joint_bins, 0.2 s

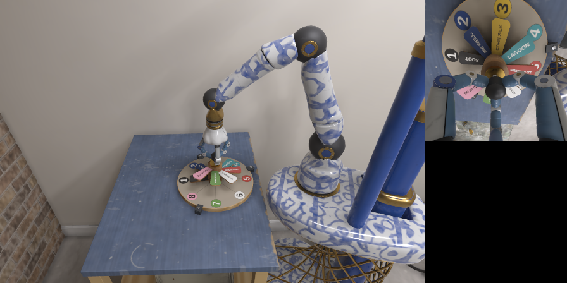R joints 1 13 8 118 -2 49 -170, 436 42 125, -1 0 -100, -100 4 1, 25, tips 0 -22 131, 18 9 132, -18 9 132. Torso joints 524. Base. Camera 174 814 784, 27 -77 -58, -95 -32 -2

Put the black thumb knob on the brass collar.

128 129 128 128 128 127 128 19 128 128 128 128 128 128 128 128 128 128 128 128 128
